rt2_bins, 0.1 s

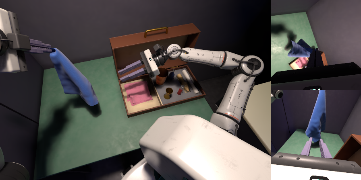R 494 -85 1063, 31 89 -34, 95 -33 0, 33. L 570 133 1284, 57 -39 -72, 61 -38 69, 2. Base. Camera 123 88 1584, 44 -29 -85, -56 -83 -1

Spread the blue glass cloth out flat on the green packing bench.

0 128 128 128 128 128 128 190 128 128 128 128 128 128 255 128 128 128
